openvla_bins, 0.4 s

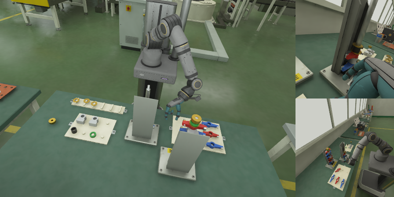R 125 103 841, -10 98 19, -98 -6 -21, 27, tips 13 12 105, 12 67 106, 5 36 62. Base. Camera 721, 10 -74 -66

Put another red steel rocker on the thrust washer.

179 159 132 125 115 125 85 128 128 128 128 128 128 128 128 128 128 128 128
